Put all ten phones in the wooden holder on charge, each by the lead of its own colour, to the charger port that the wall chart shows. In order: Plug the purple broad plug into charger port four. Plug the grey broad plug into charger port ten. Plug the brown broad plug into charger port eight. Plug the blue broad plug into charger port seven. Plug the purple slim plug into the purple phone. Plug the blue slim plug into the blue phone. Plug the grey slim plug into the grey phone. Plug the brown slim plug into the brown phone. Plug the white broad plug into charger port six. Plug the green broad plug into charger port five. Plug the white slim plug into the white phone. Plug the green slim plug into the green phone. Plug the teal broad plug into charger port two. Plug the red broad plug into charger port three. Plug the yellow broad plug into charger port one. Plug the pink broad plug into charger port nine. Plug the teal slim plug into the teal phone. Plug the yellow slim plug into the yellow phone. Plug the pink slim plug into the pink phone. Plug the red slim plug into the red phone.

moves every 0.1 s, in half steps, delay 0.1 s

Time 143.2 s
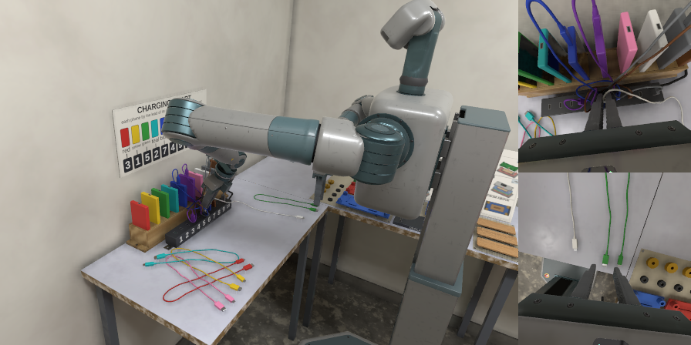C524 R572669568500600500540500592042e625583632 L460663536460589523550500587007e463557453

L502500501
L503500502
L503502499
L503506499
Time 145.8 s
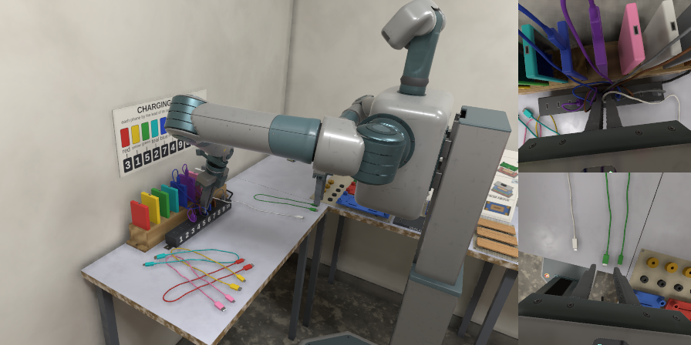C524 R573668568500600500540500592042e625583632 L459666536475596514550500587007e464556456

L501520498
L501508498
L501498498
L501496498
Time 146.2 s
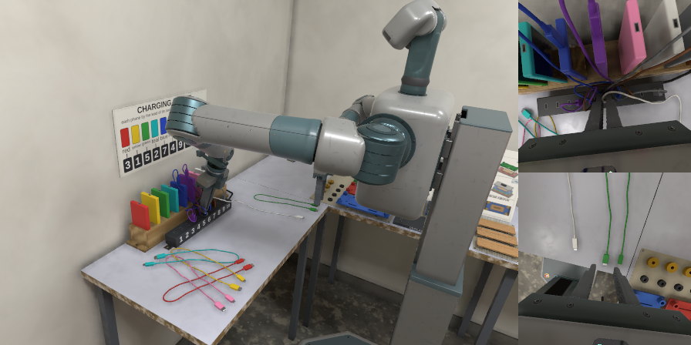C524 R573669568500600500540500592042e625583632 L459666536475596514550500587007e464556456

L501494498
hold
hold
hold
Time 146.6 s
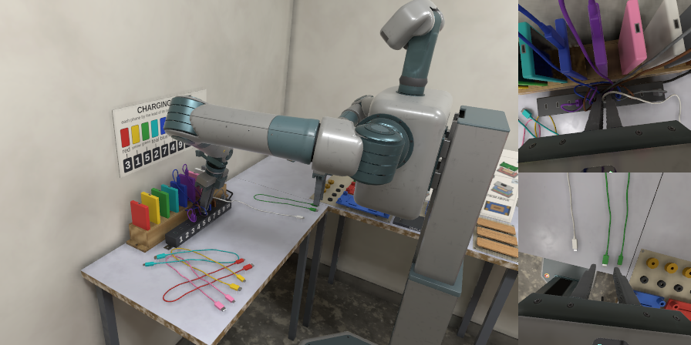C524 R572669568500600500540500592042e625583632 L459666536476596514550500587007e464556455

hold
hold
L501492498
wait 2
R502508497500500500486 L501492498500500500511
R502518497500502500500 L501490498
R499536497500504500500 L505482496
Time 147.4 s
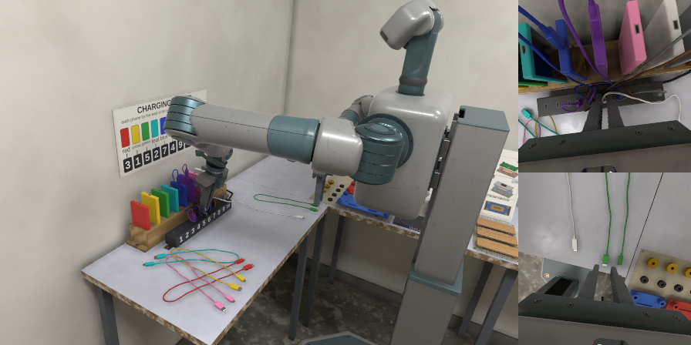C524 R572669568500600500540500592028e625583632 L459666537476596514550500587017e464556455

R498548499500506500500 L509476493
R498550499e492522493 L516452489
R499542497500504500500 L526430483
R501526498 L548410471
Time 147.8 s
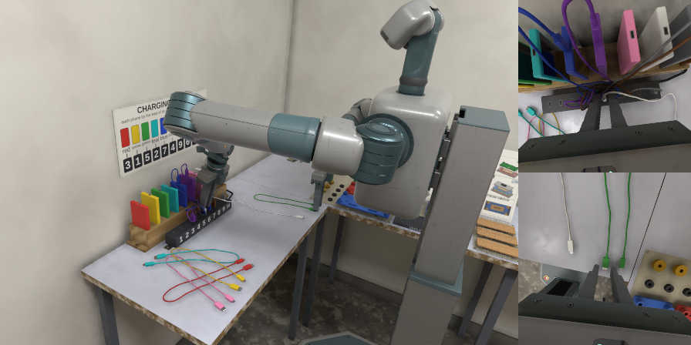C524 R572676568500600499543500590028e624587631 L461661536476596514550500587018e464553455

R502514497 L564402459500500500508
L579404454502500497500e503424467
R499500497502500501472 L588414455504500493500e503434464
L586436465507502488500
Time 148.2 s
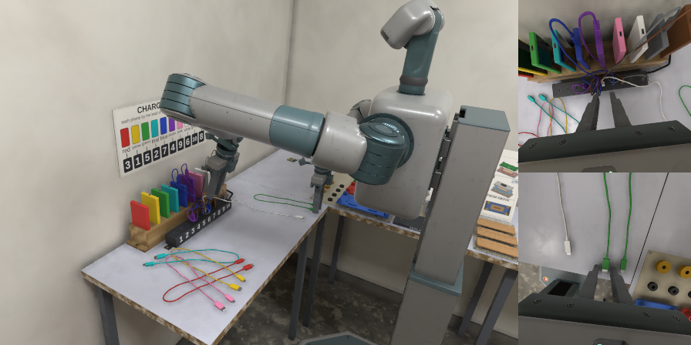C524 R572679568500600499543500590028e624588631 L471646531476596515550499587026e464542450

R501496498 L581456478510502483500
R501486498 L571474491513504478500
R499472497500498500500 L566484500515504474500
R487452494495494504500 L564488501518504474500
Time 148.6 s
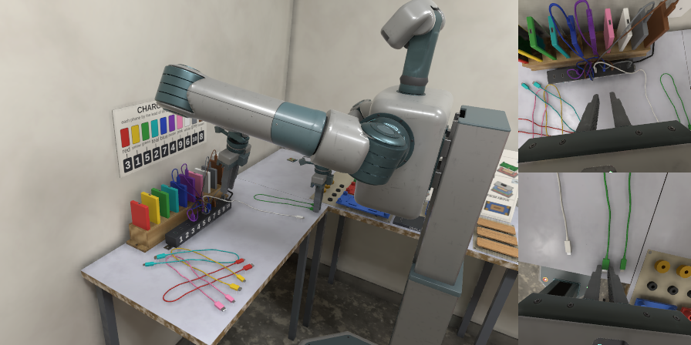C524 R572678568500600500543500590015e624588631 L483639528485597521551490586026e464537443

R469436489489484507500 L563490503518504474500
R441430478479468515500 L563490503518504474500
R410432467468452525500 L562488505518504474500
R382438459462438536500e499462509 L562488505518504474500
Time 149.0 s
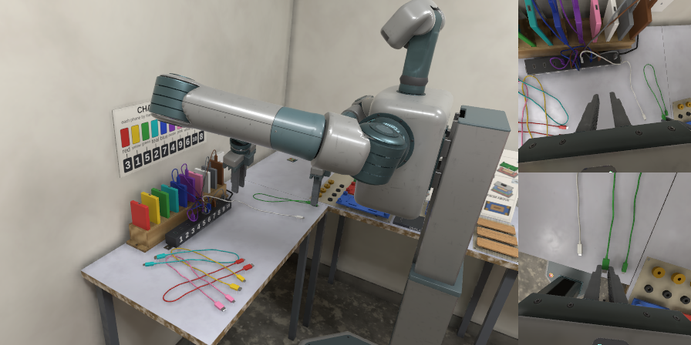C524 R567669566495600493533508594015e625584632 L493638529499595530550474583026e462541437

R365442454459430545500e491468507 L562488505520504475500
R356442453458428554500 L561488504520504475500
R353440454459428560500 L561488504520504475500
R353440454463432566500 L558486505518504474500e495534466
